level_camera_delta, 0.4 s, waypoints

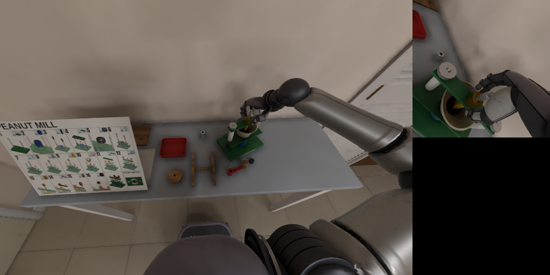R 165 392 378, 0 100 0, -46 0 89, 36, tips 13 15 104, 20 64 105, 6 63 105, -9 34 55. Base. Head -4 54. Camera 574, 0 81 59, 100 0 0

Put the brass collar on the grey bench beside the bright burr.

R500500500500500500486t500507500i500493500m500492500r500500500
